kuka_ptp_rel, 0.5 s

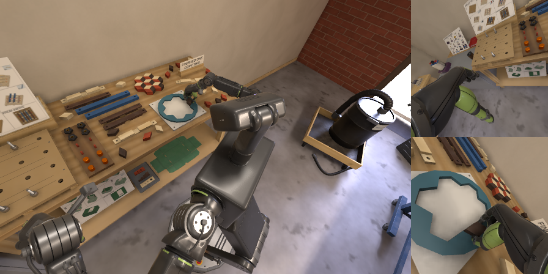R joints 24 73 -24 91 78 -54 -6, 491 -466 41, 0 -1 -100, 98 22 0, 17, tips 15 25 124, 16 69 125, 6 45 63, -10 42 56, -22 41 51. L joints 118 98 -78 126 85 -96 40, 332 427 284, 1 1 -100, -97 -26 -1, 96, tips 15 12 123, 21 -106 124, 4 -106 125, -13 -107 122, -28 -104 102. Torso joints 422. Base. Camera 11 356 889, 22 -58 -79, -85 -51 14

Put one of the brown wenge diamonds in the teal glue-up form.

R: PTP_REL {A1 -0.28, A2 -0.11, A3 -0.08, A4 -0.24, A5 0.01, A6 0.39, A7 -0.24}
R: GRIP(14.0)
R: SET_thumb({thumb_x -0.9, thumb_y -12.8, thumb_z 2.8})
R: SET_index({index_x -1.4, index_y 11.6, index_z 3.0})
